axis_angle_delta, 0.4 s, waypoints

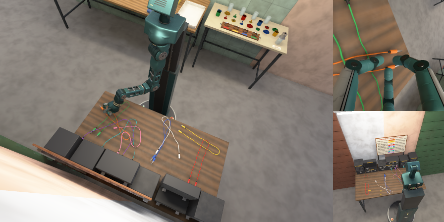R 387 -279 92, 7 -64 -77, -82 -47 32, 21, tips 0 -20 153, 16 9 153, -16 9 153. Base. Camera 870 305 1374, -47 -10 -88, -39 91 11

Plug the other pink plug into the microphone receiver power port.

position: 4.6 13.7 -3.0; rotation: -0.53 -0.15 0.83 25.4; gripper: 2.1; thumb: 0.0 0.1 0.0; index: 0.0 0.0 0.0; middle: -0.1 0.0 0.0
base: 0.0 0.0 0.0
